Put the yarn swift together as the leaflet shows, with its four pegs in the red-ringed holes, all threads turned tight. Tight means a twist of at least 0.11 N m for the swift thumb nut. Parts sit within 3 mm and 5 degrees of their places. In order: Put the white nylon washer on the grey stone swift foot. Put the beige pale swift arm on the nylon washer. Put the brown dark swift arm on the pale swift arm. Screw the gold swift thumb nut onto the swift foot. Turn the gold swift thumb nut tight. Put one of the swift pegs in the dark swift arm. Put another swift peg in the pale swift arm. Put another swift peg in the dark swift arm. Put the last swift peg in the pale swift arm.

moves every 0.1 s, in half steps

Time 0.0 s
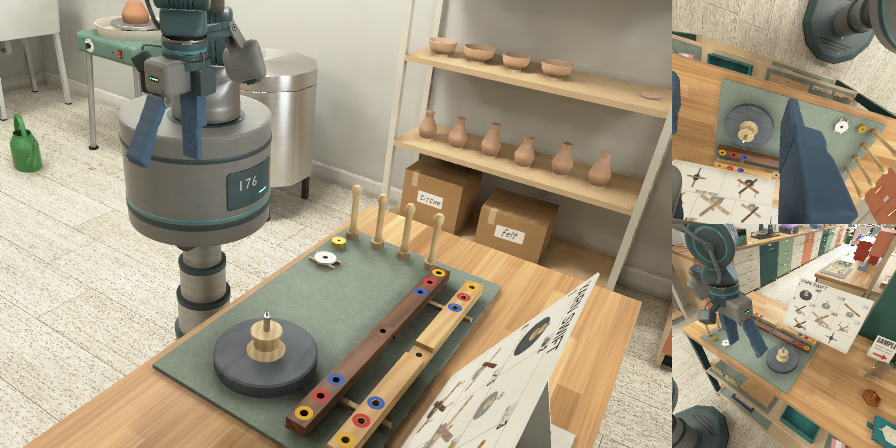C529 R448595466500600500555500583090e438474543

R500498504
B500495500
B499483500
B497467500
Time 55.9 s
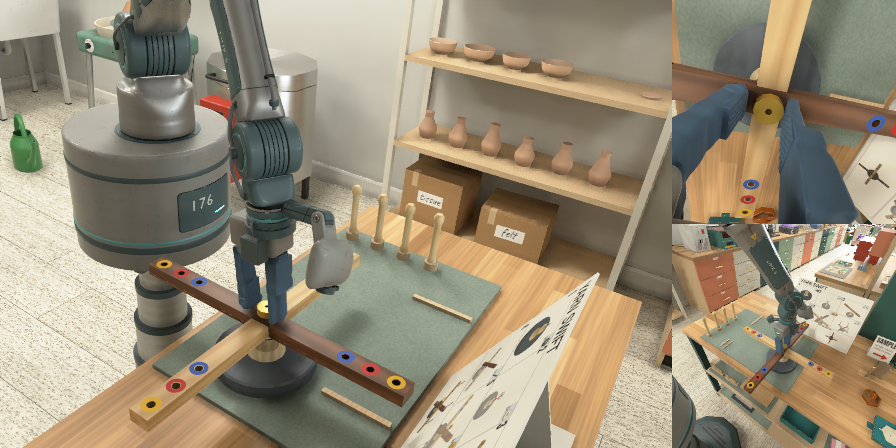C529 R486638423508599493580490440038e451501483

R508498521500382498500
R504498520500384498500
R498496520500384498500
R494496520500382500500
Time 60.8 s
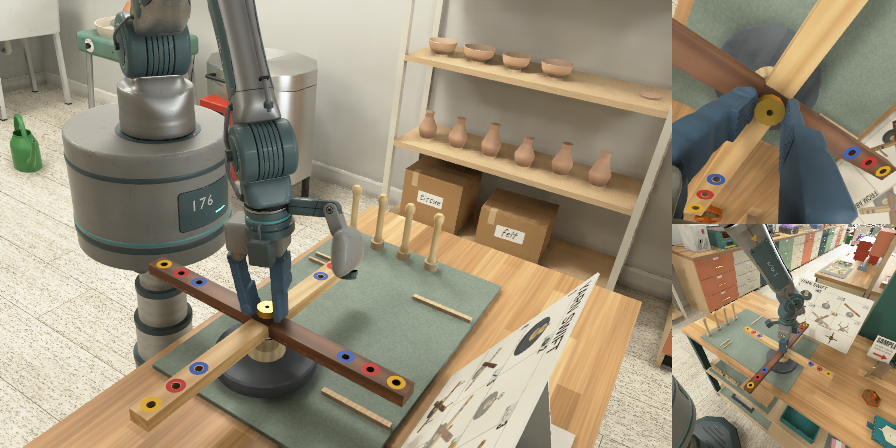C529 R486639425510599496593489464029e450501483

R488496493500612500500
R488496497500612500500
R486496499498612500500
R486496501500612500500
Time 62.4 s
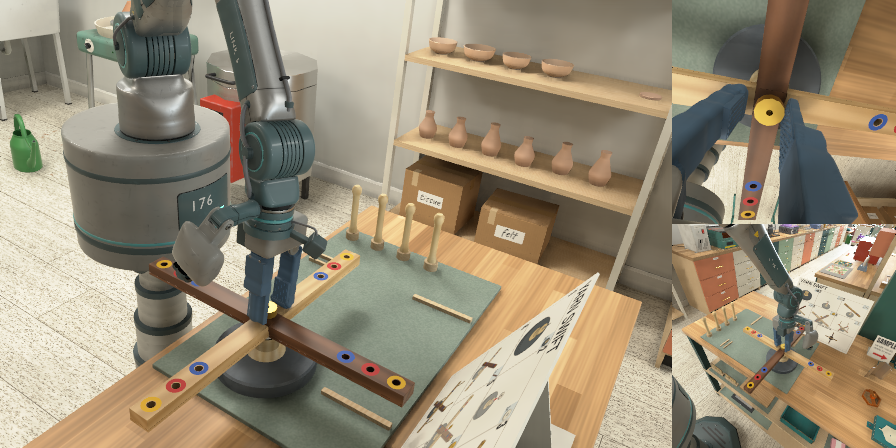C529 R480639423494599492438490422038e452502483

R500498502500492500500
R500496500500480500500
R506496496500444500500
R510496497500406500500
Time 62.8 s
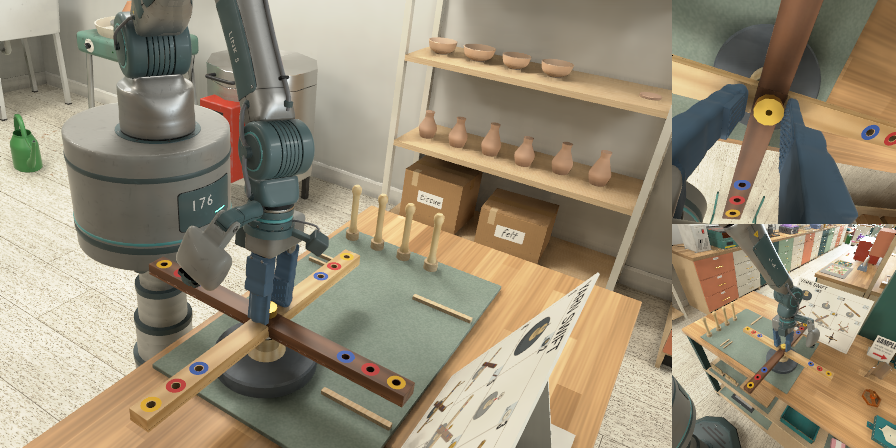C529 R481638422495599491455490411038e452502483

R514498499500386500500
R516498501498382500500
R518496505498382500500
R515496509500382500500
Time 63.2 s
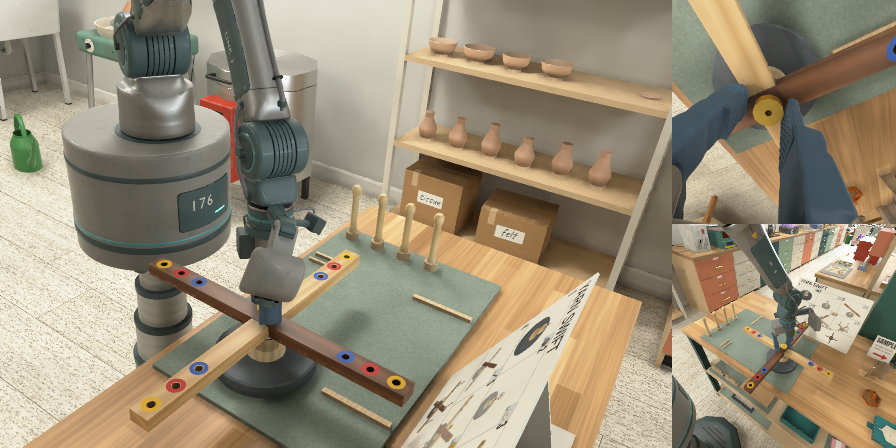C529 R484639422503599490537489408038e451501483

R513496513500382498500
R511498515500384498500
R509496519500384498500
R506498521500382500500
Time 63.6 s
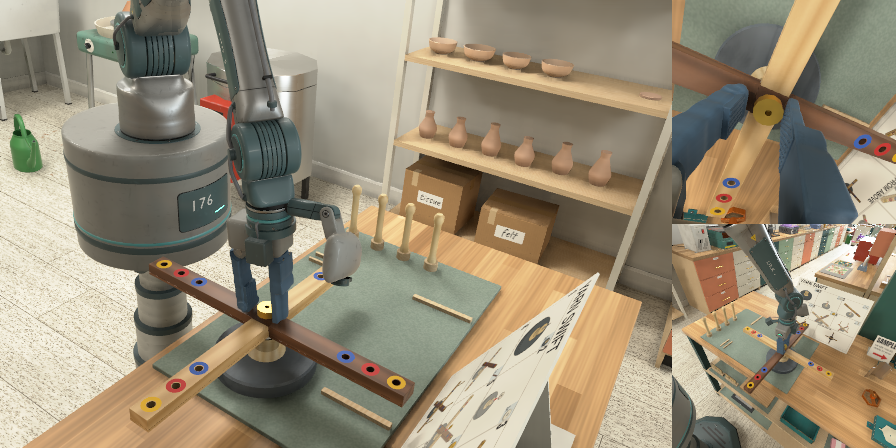C529 R487639425510599496594489468038e450501483

R500498520500382500500
R496498520500382500500
R492496519502384500500
R490498519502384500500
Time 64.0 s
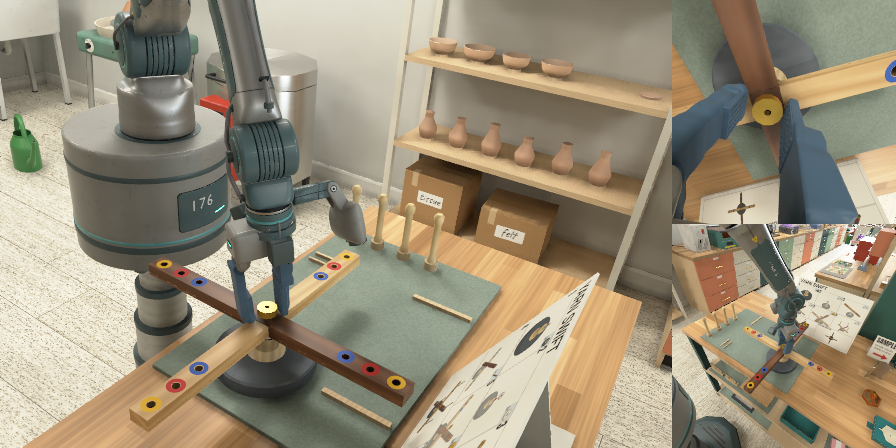C529 R486638428509599504585490552038e450502482

R487498515500382500500
R485498511500382500500
R483496509500384500500
R481498507500384502500
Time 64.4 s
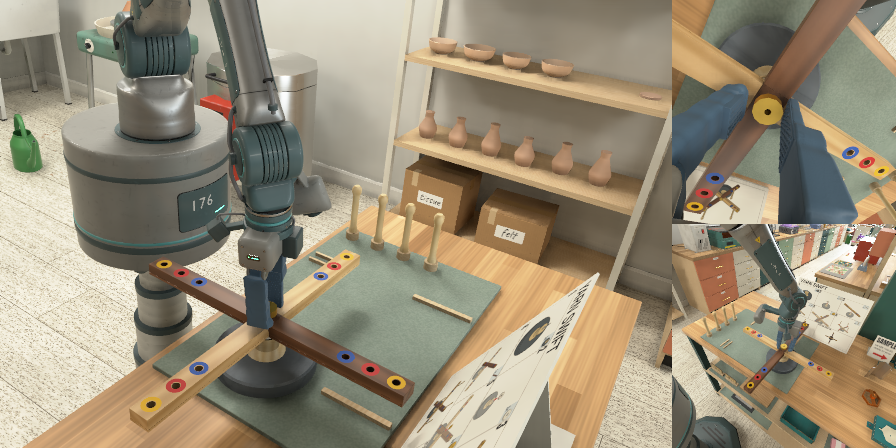C529 R484639430503600509516490598038e451503481

R482498503500382502500
R482498499500382502500
R485496493500384500500
R487496491500384500500
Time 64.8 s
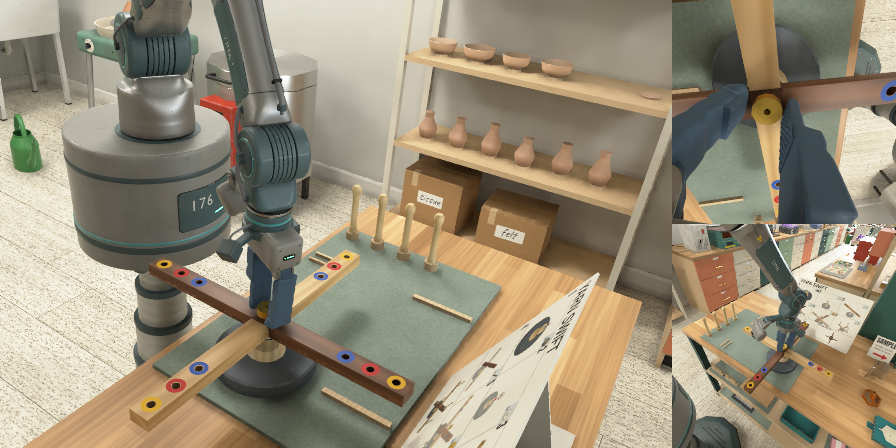C529 R480639430495600508443490582038e452503481

R489496487500384502500
R491498485498384502500
R495498486498384500500
R499496488498388500500
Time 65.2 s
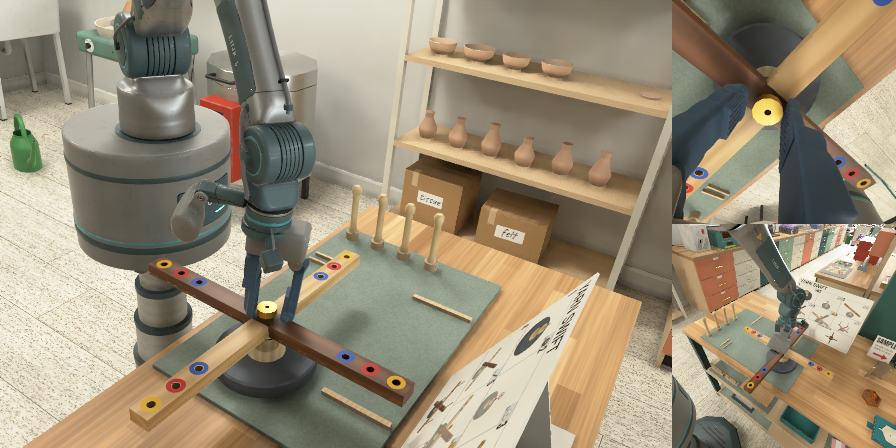C529 R478639426490600500400490500038e452503482

R503496492498416502500
R506498496500448502500
R504498500500476500500
hold
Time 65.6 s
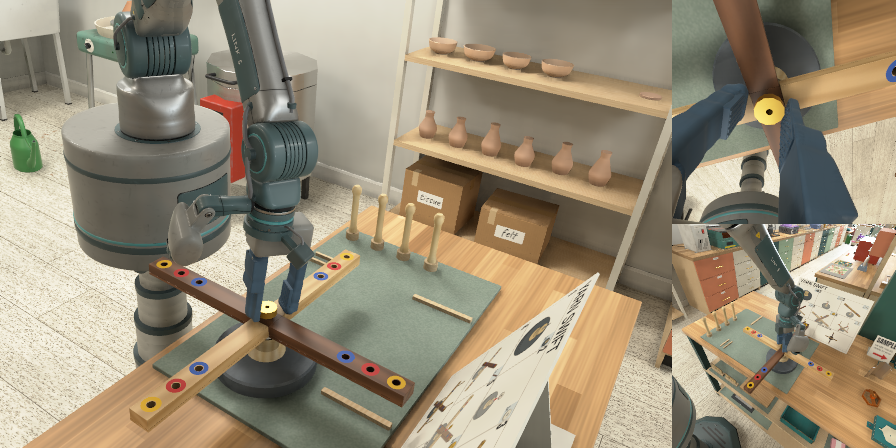C529 R479639424491599496411490456038e453503483

hold
R500498502500502500486
hold
hold
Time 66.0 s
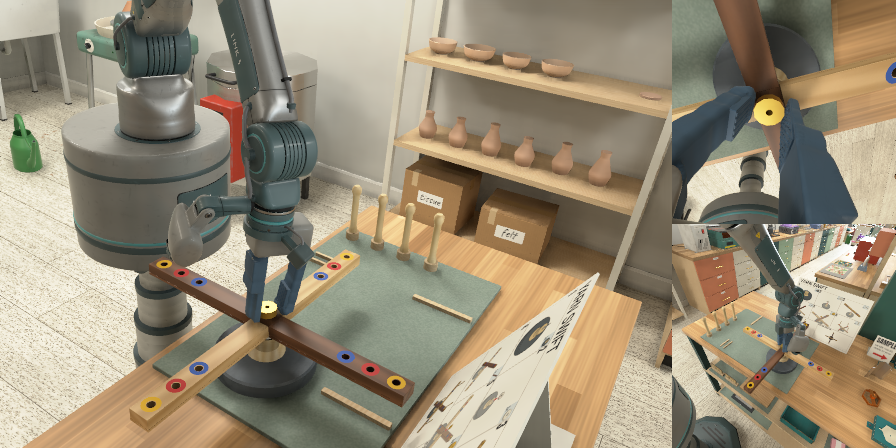C529 R479639424491599496410490457029e453503483

hold
R500498504498508500500
R499498510498546500494
R499498514500588500500
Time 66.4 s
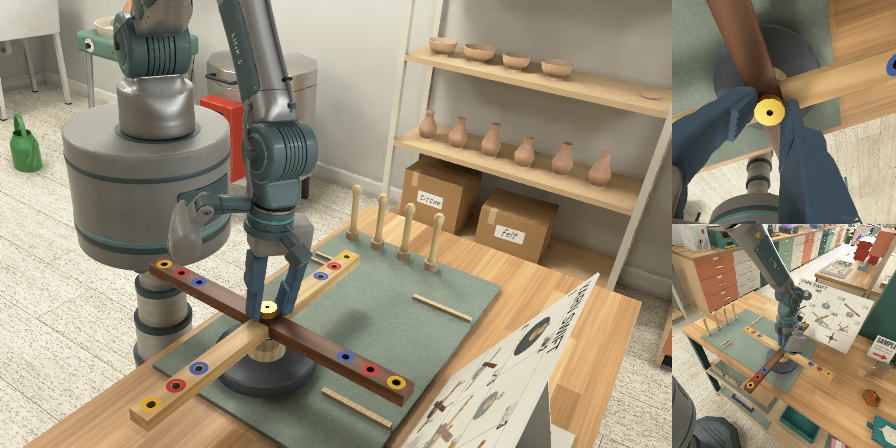C529 R479639425490599496405490469029e453503483

R501498518500608500500
R505498516500612500500
R507498517500612498500
R509498515500614498500
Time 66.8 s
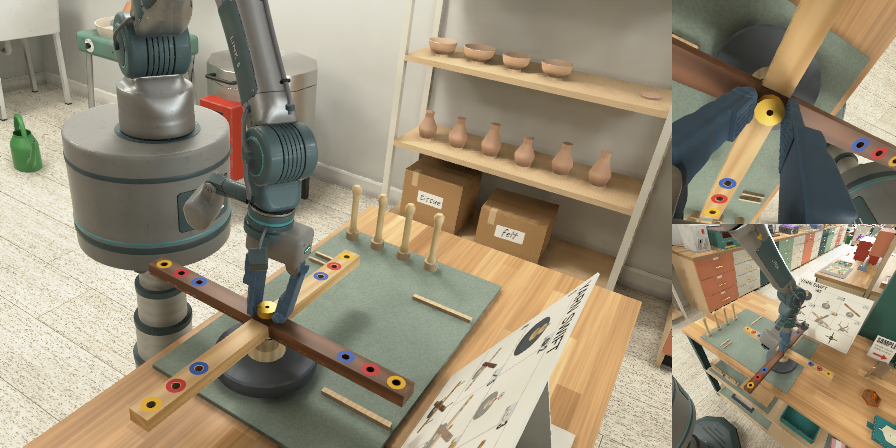C529 R479639428491600504412490547029e453504482

R511498513500614498500
R513498509500612498500
R513498507500612498500
R514498503500612498500
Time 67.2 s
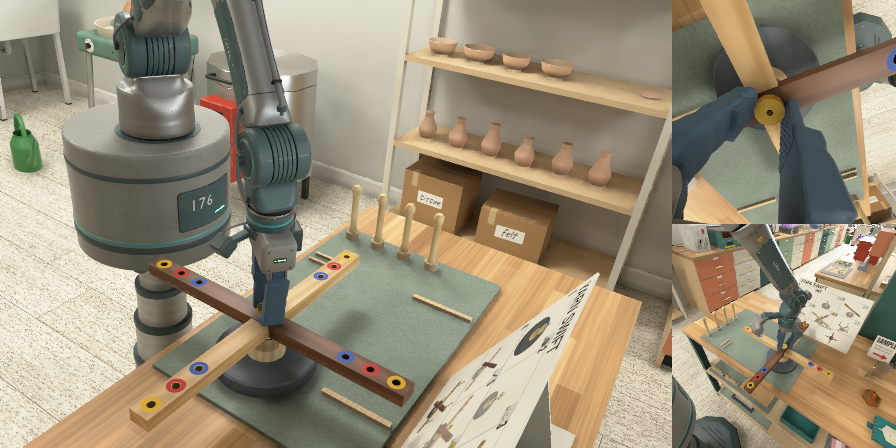C529 R482639430498600509477490597029e452504481

R514498501500612498500
R514498499500612498500
R512498495500612498500
R511498493500612498500
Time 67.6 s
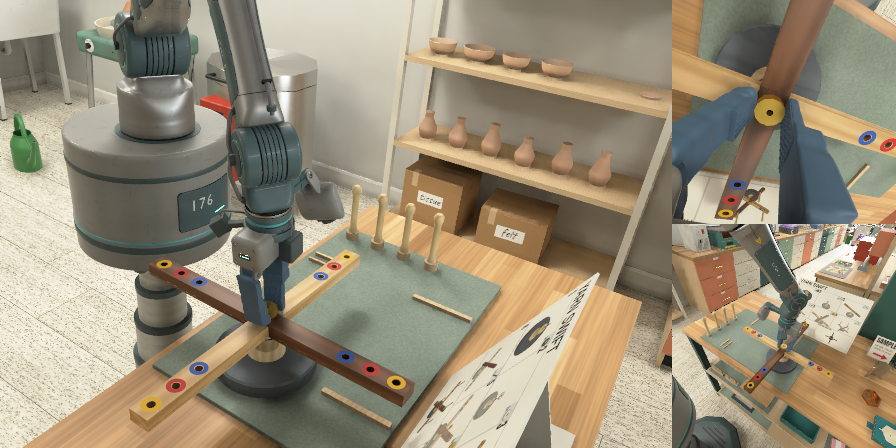C529 R485639429506599508556490582029e451503481

R507498490498612500500
R505498490498612500500
R503498490500612498500
R499498490500612498500
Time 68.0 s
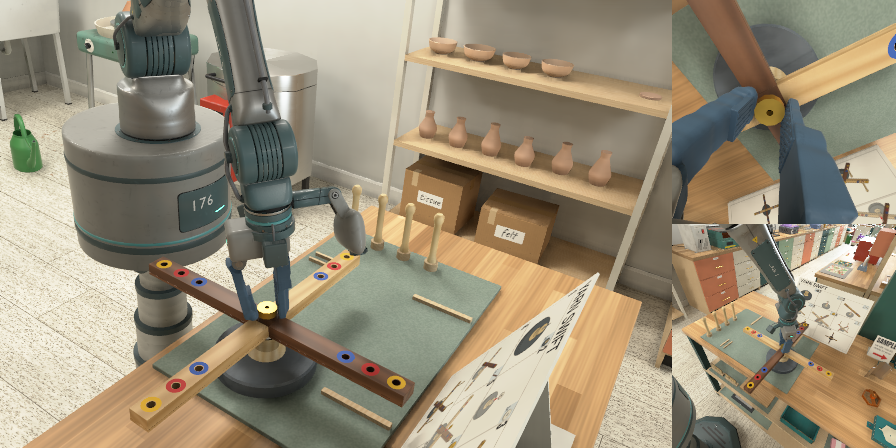C529 R487639427510599501598490514029e450502482

R495498490498612500500
R493498489498612500500
R490498493500612500500
R488498495500612500500
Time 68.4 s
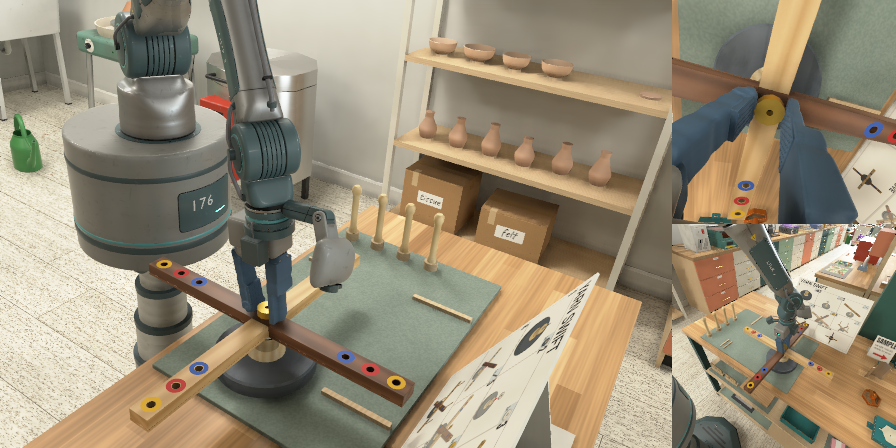C529 R486639424508599493577489437029e450501483

R486498497498612500500
R486498499498612500500
R486498503500612500500
R486498505500612500500
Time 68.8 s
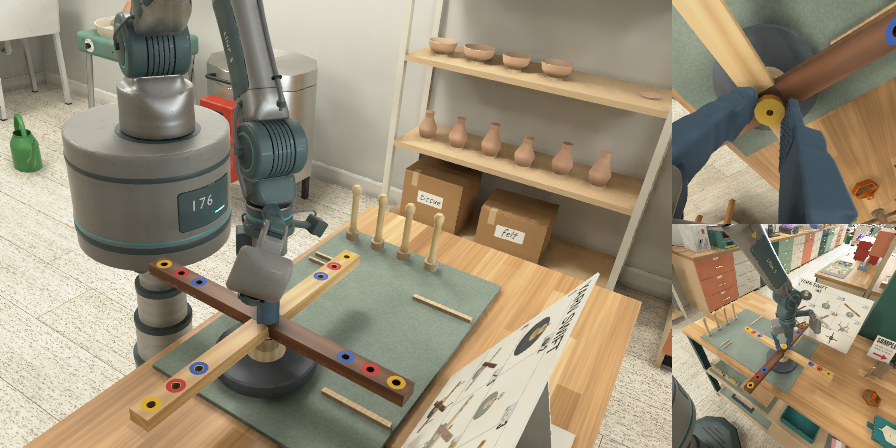C529 R483639422501599489505489401029e452501483

R485498509500612500500
R487498511500606500500
R493498510500566502500
R498498506502524502500
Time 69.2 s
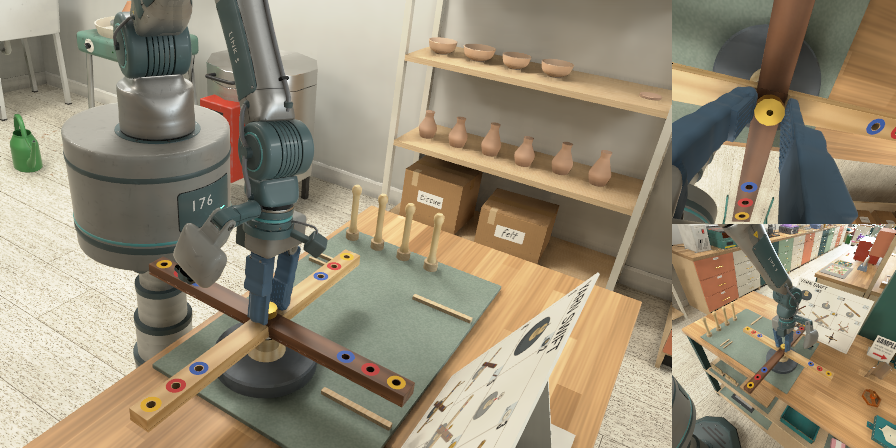C529 R480639423494599491440489421029e452502483

hold
hold
R502498504500498500510
R502498504500498500509
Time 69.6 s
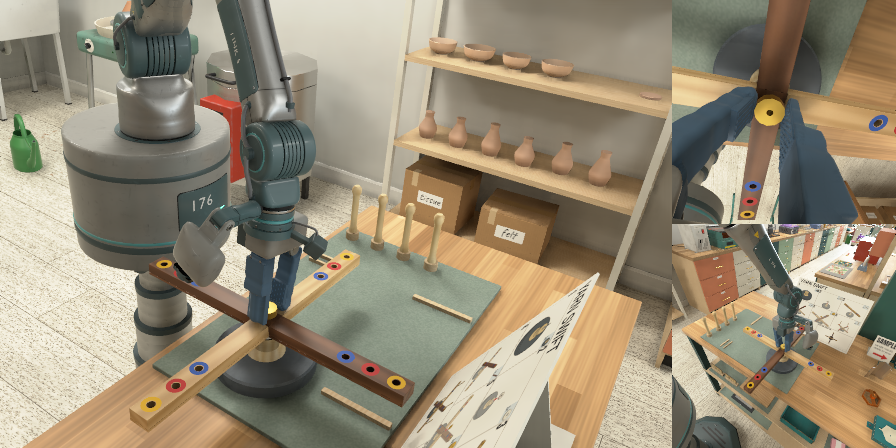C529 R480639423494599492439490421031e453502483

hold
hold
hold
R500498502500494500500
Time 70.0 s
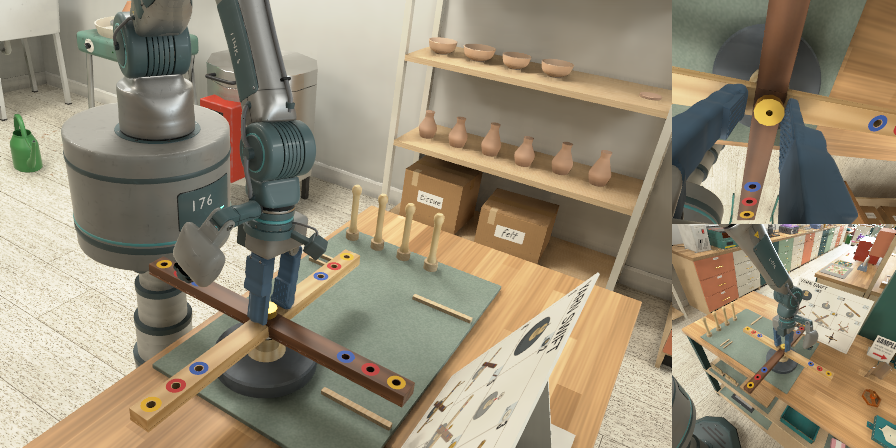C529 R480639423494599492439490421038e453502483

R500496500500482500500
R504496498500446500500
R510496497500408500500
R514498497498390500500
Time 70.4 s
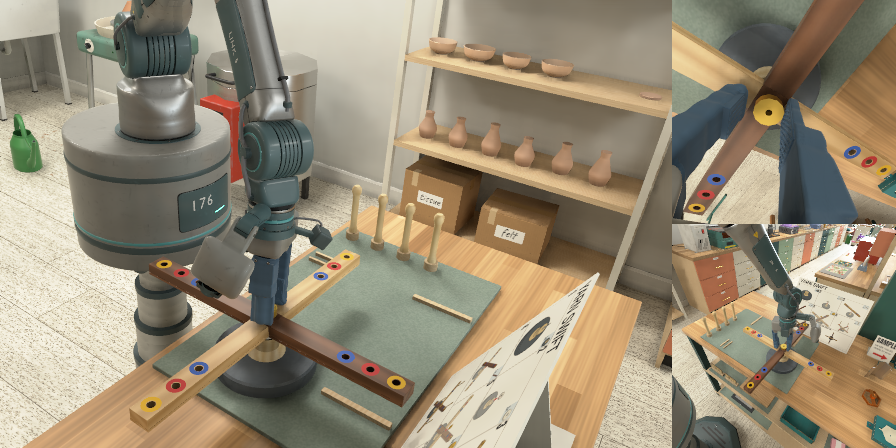C529 R482639422498599490483490402038e452502483

R516498501498388500500
R516496505500388500500
R515496507500390500500
R513496511500390498500
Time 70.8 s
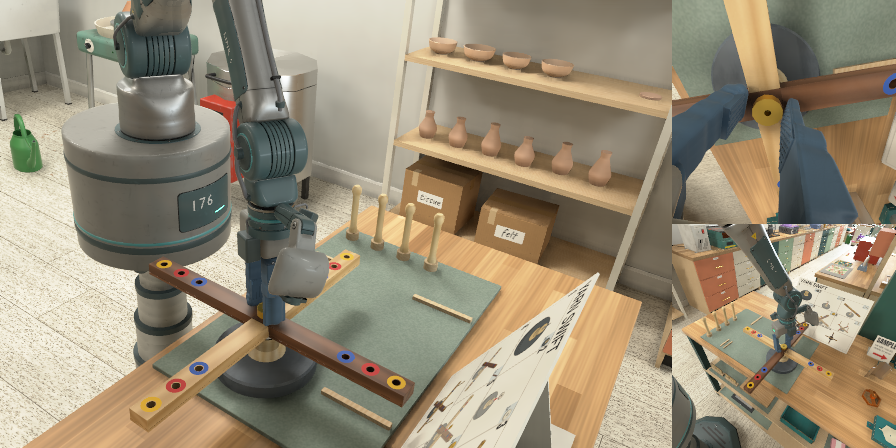C529 R485639423505599491560489420038e451501483

R511498515500388498500
R509496517500388500500
R507498519500388500500
R505498518500388500500
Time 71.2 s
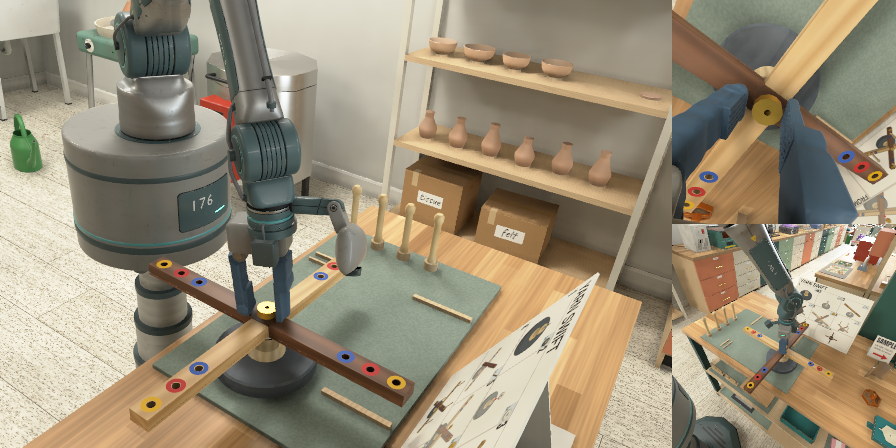C529 R487639426510599497599490490038e451502483

R498498520500388500500
R494496520502388500500
R492498519502388500500
R489498517502388500500
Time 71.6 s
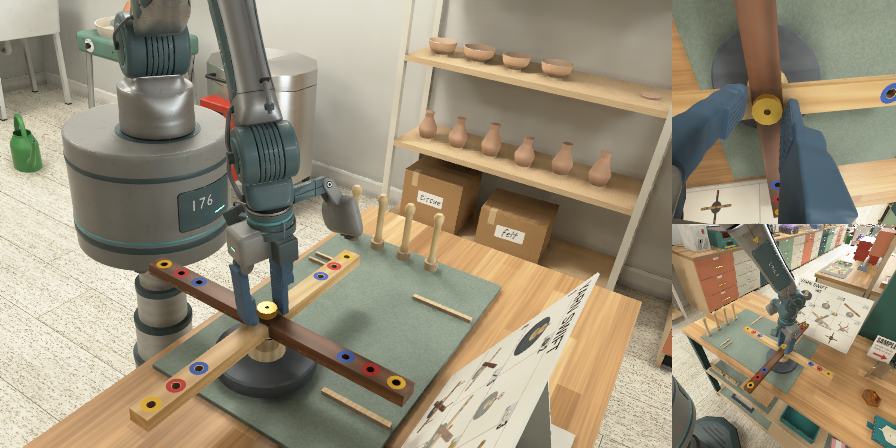C529 R486639429508599506574490566038e450502482

R487498513500394500500
R487498507500420500500
R492498503500450500500
R496498502500476500500
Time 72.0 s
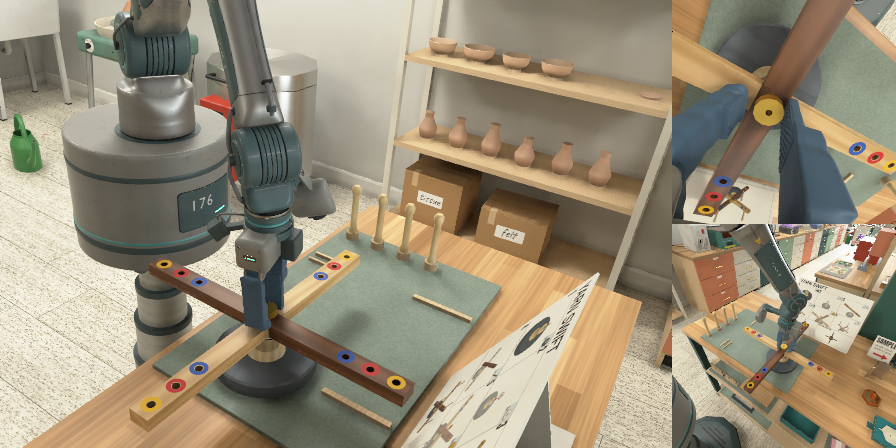C529 R484639430505600509531490594038e451503481

hold
hold
R498496504500500502485
hold
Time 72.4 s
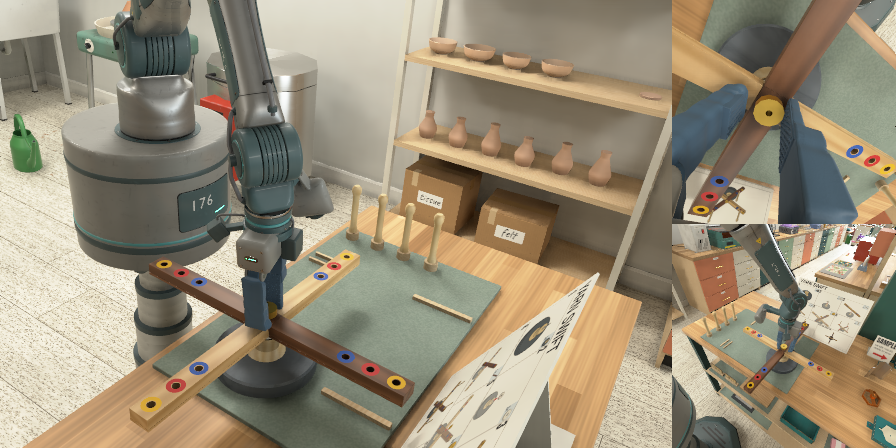C529 R484639430504600509530490595037e451503481

hold
hold
R502498502500508500500
R506498500500550500500
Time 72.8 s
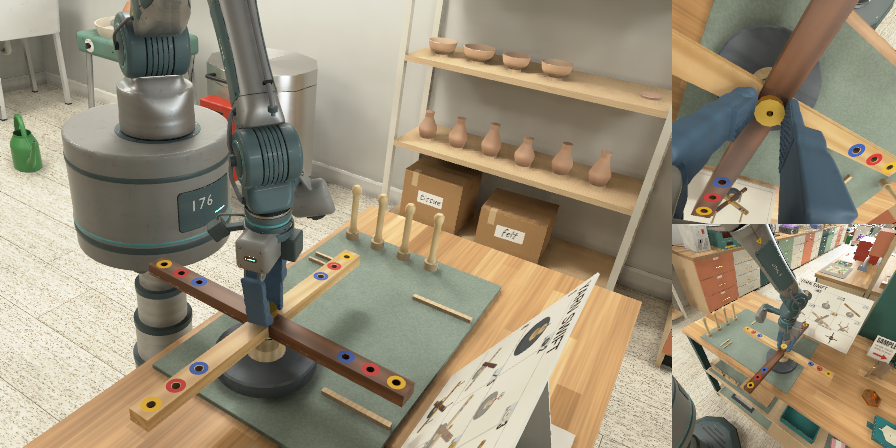C529 R484639430504600509536490593028e451503481

R510498495500594500493
R511498491500616498504
R509498489498618498500
R505498488498618500500
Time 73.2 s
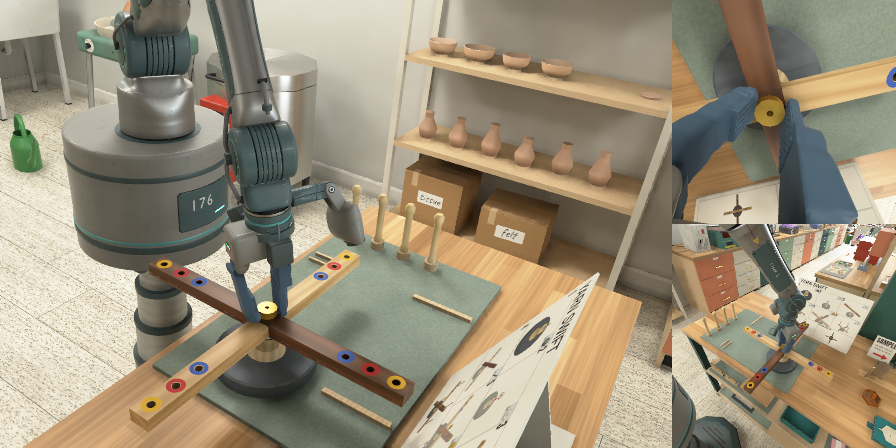C529 R486639427510599503593490535028e450503481

R501498488498614500500
R499496490498592500500
R498496494498566500500
R496496496500552498500
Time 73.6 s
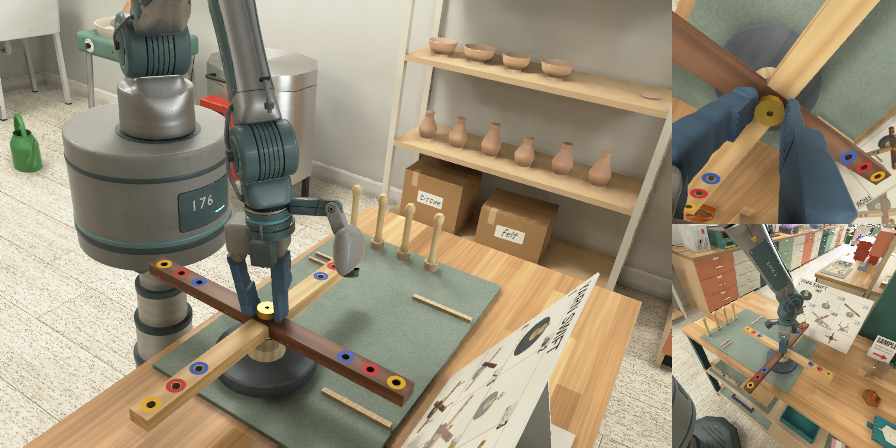C529 R486639425510599496596490474028e450502482

R496496498500550498500
R496496498498550500500
R494496498498548500500
R494496498500550500500
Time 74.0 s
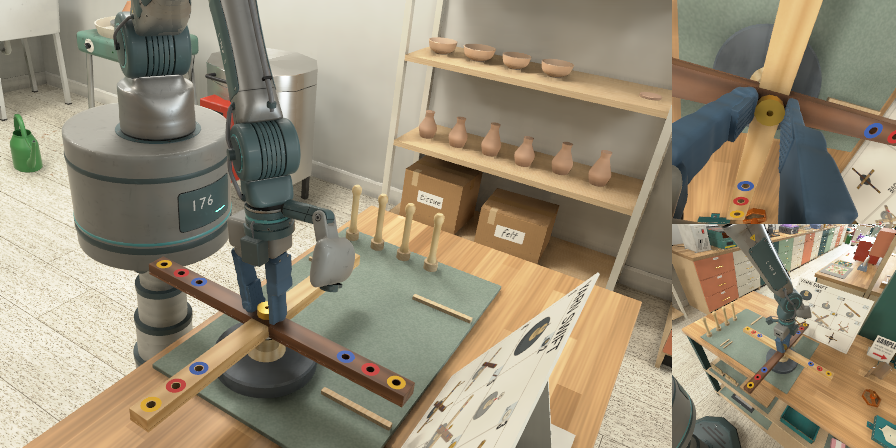C529 R486639424509599493581489442028e450501483

R494498500500548500500
R496498502500536500500
R502496504500482500500
hold
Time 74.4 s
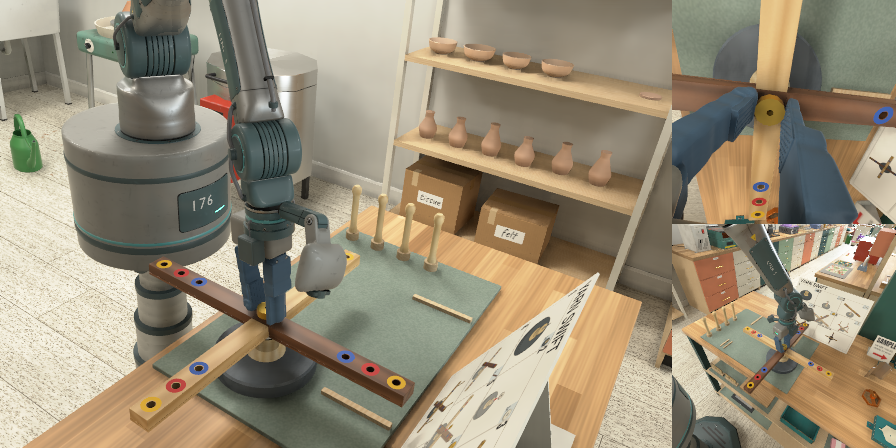C529 R486639423508599493577489437029e451501483

hold
R500498504
hold
R498498502500508500500
R498498502498524500500
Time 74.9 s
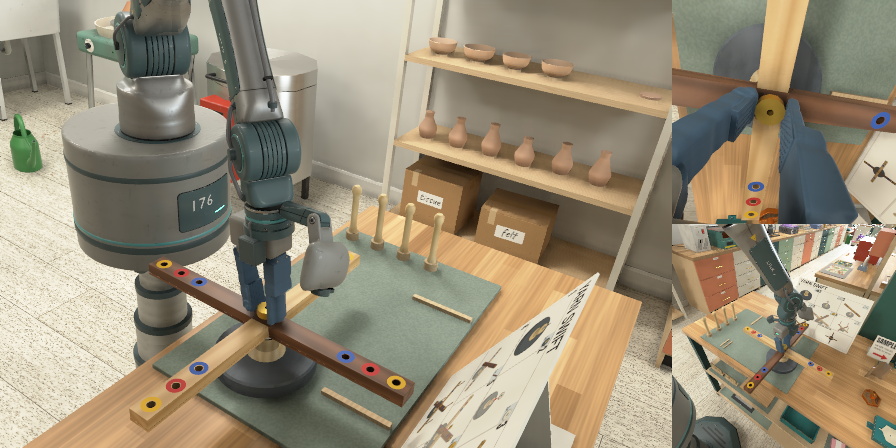C529 R486639423508599493576489436028e451501483

R496498502498536498500
R496498502500542498500
R496498502500534500500
R496498502500518500500
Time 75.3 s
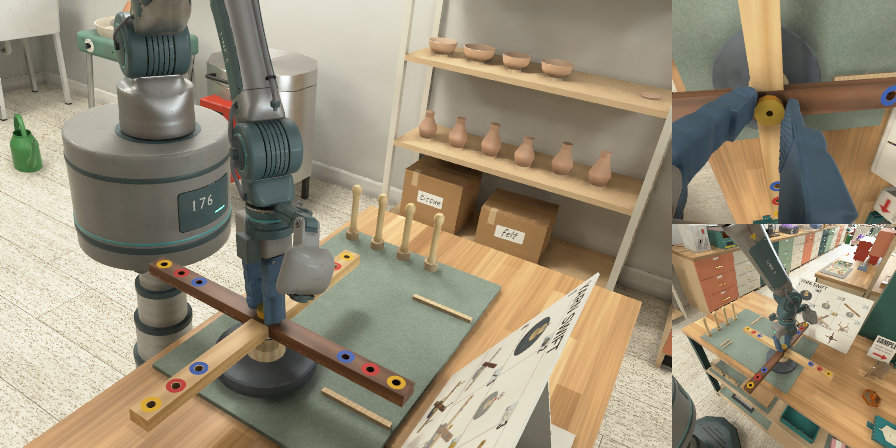C529 R485639423506599491558489419029e451501483

hold
hold
R498498504500500500510
R498498504500500500509
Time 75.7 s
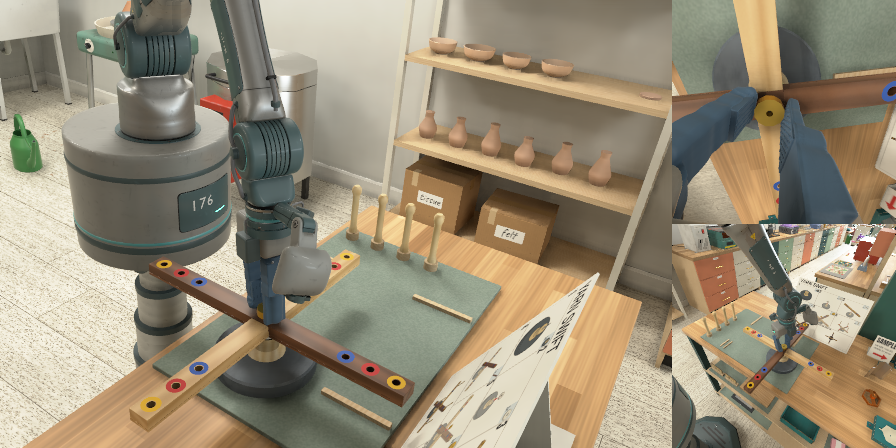C529 R485639423506599491556489418029e451501483

hold
hold
R498494504
R500474502500496500500
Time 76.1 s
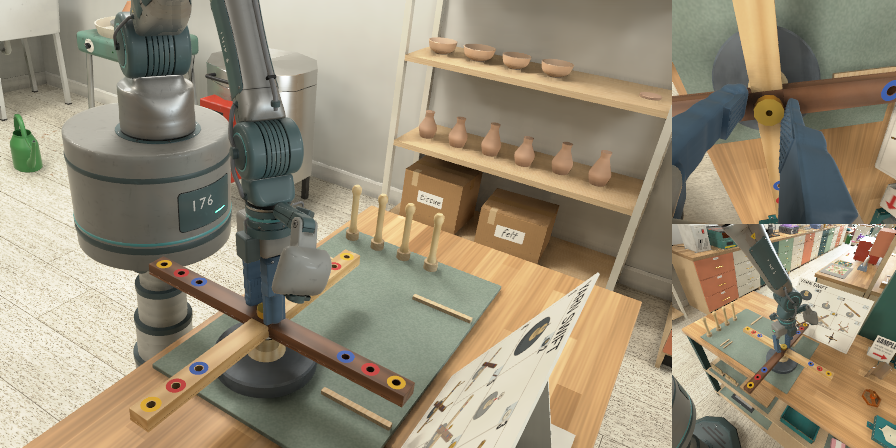C529 R485638423506599491556489418038e451501483

R506454504500486500500
R524446524500462502500
R544456548500436502500
R563474567502414502500
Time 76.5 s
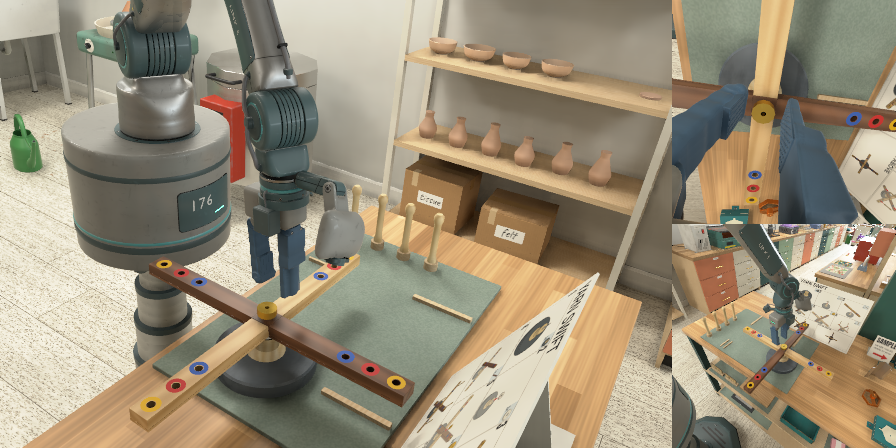C529 R492629429508599493581490442038e451496489

R570490576502402504500
R572500576502398504500
R569506573502398502500
R565508571502396502500
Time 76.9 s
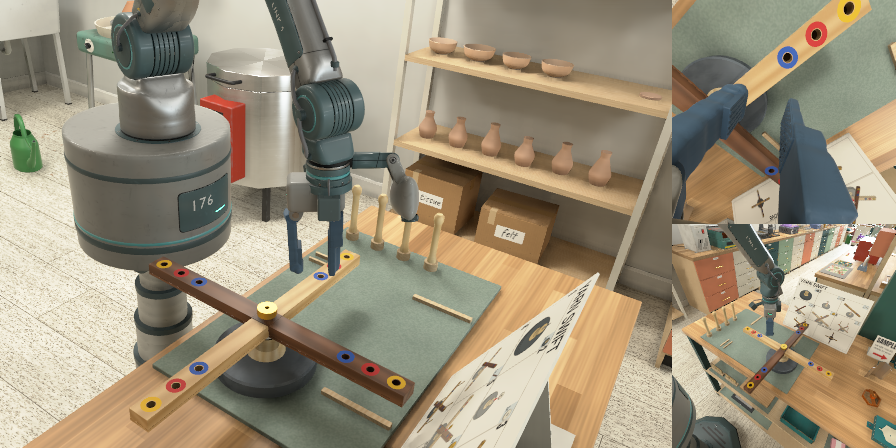C529 R506630445507600499599493513038e458495495

R563508571500396502500
R561508571500396504500
R559510571498396504500
R557510569498398502500
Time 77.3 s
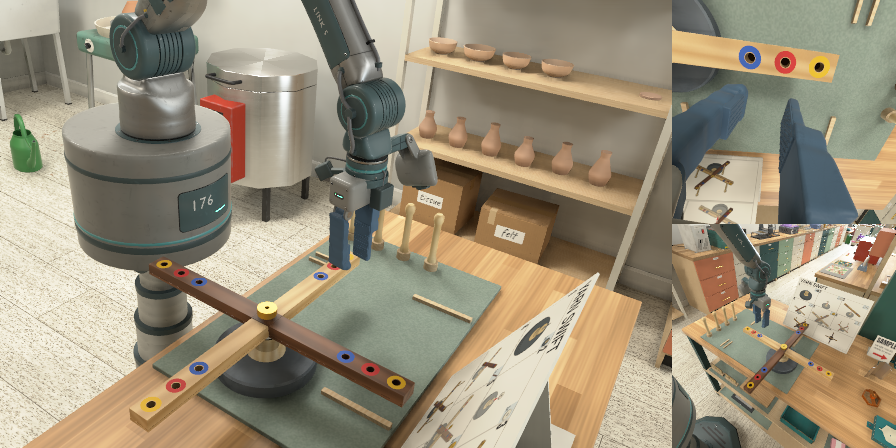C529 R518632458503600502569497573038e467497501

R557508569498398500500
R557508567498396500500
R557510569498396502500
R559510569496398500500
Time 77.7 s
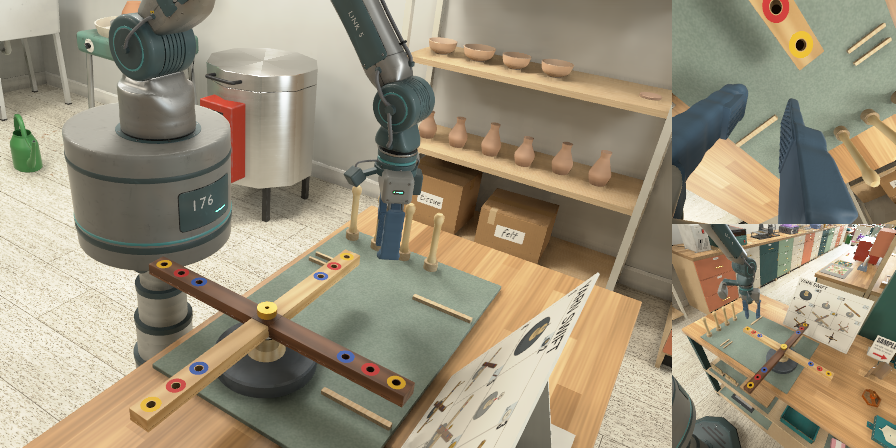C529 R532634474500600500489500599038e475500508

R561510571496398500500
R565510573498400498500
R565512573498406498500
R554510560498426498500
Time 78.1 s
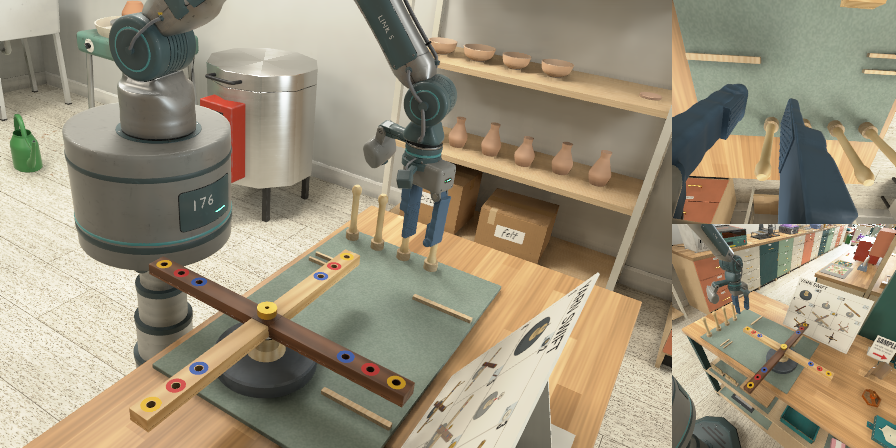C529 R546637489501600498427502568038e483503517

R539506543498448498500
R518500521500474498500
hold
hold
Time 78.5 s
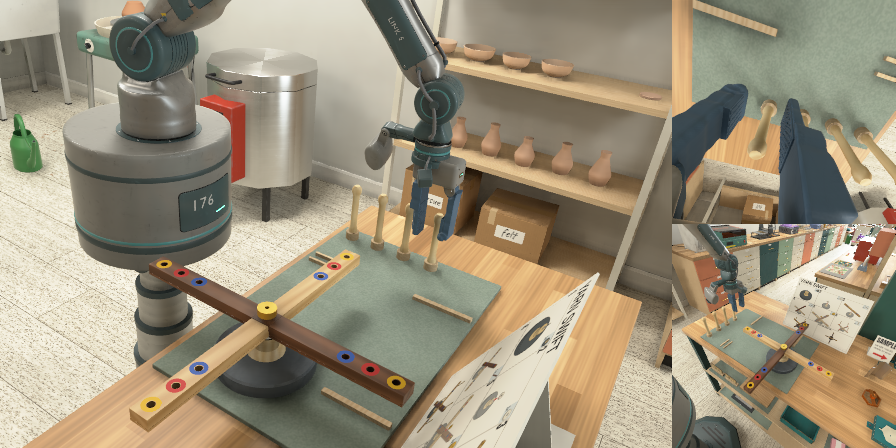C529 R550638494502600498416503555038e486504520

hold
R498498500500500500500
hold
R502504506500500500493
R509516515
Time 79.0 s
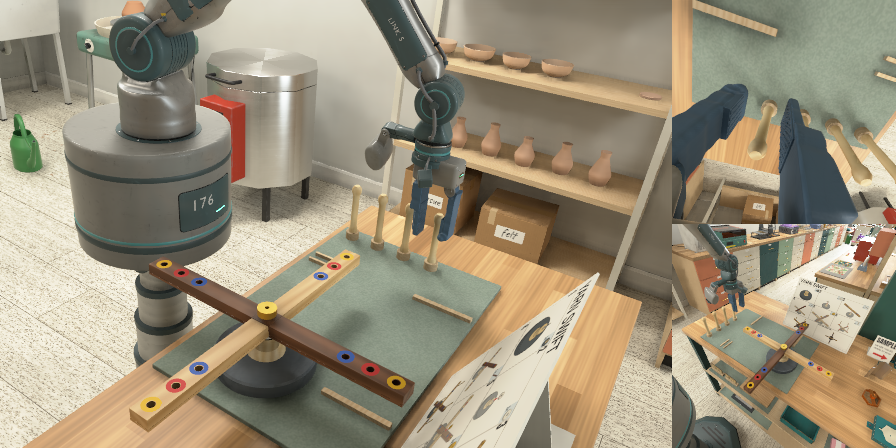C529 R550638494502600498416503555038e486505520

R516530523
R520540530
R520542528
R518540525
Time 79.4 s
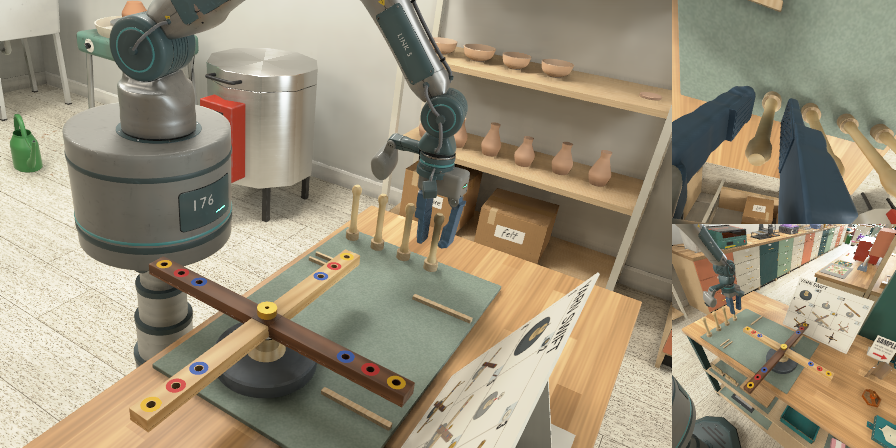C529 R554647499502600498416502555031e492511522

R515534517
R513522507
R508510501
R502502500
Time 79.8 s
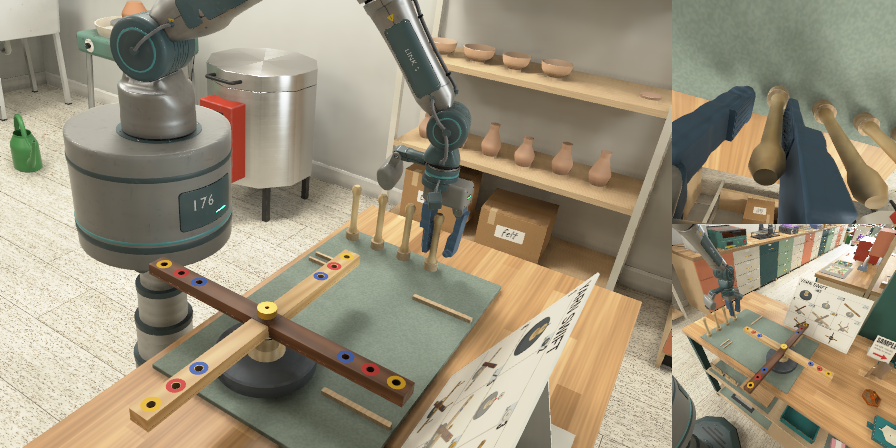C529 R557652502502600498416502555031e496516522

hold
hold
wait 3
R496496496
hold
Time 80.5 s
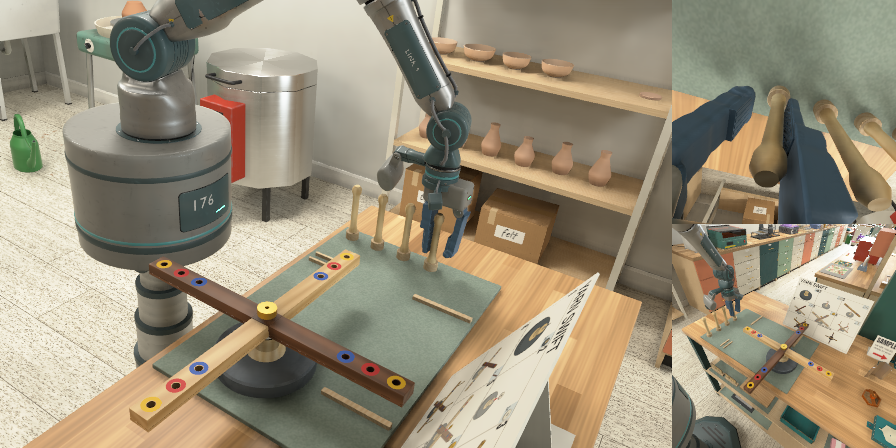C529 R557653501502600498416503555031e496516522

R496498498
R496498500
hold
R498496500500500500469
hold
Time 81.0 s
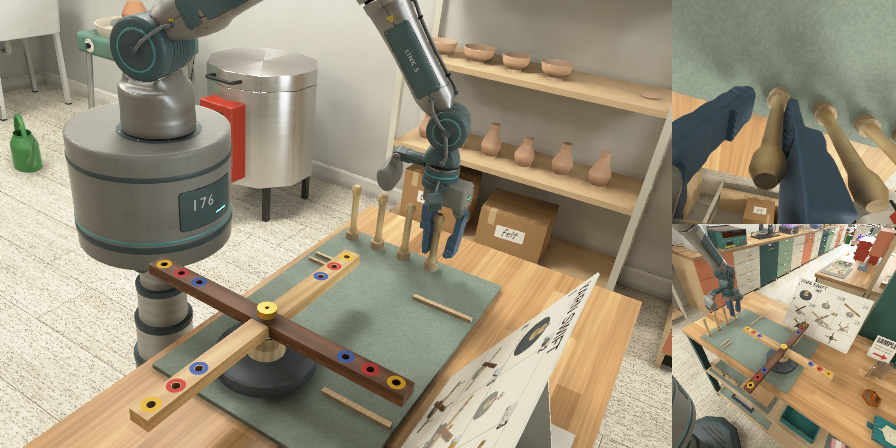C529 R557652501502600498416503555031e496516522

hold
hold
hold
hold
R496496500
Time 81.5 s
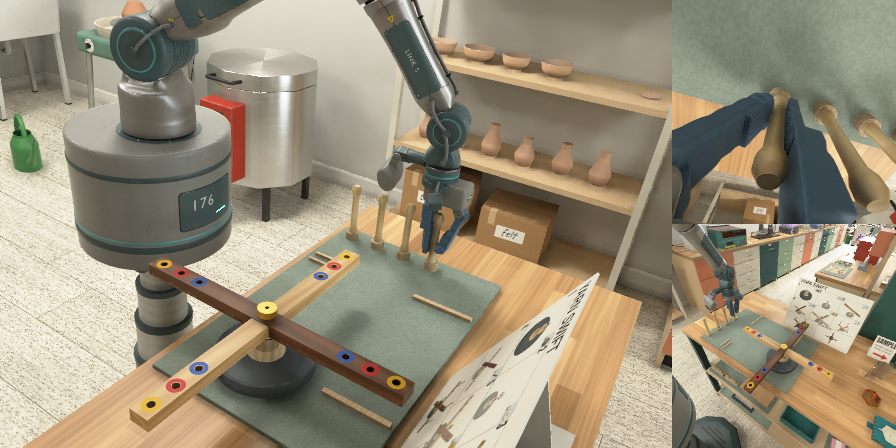C529 R557652501502600498416503555012e496516522

R496484500
R496472498
R489462483
R481458462
